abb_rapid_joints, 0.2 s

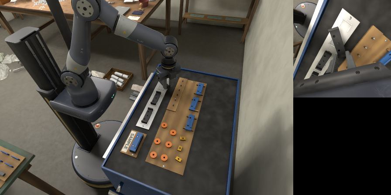R joints -19 33 84 0 63 59, 493 150 48, 0 0 -100, 64 77 0, 25. Torso joints 541. Base. Camera 679 -470 678, -30 60 -74, 92 38 -7
MoveAbsJ [-19.1,33.1,84.4,0.0,62.6,58.5], vmax, fine, tool0;
g_MoveTo 24.7;
Set_torso [541.0];
Set_base [0.0,0.0,0.0];

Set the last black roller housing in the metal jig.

MoveAbsJ [-20.1,31.2,87.4,-0.1,61.5,81.0], vmax, fine, tool0;
g_MoveTo 14.0;
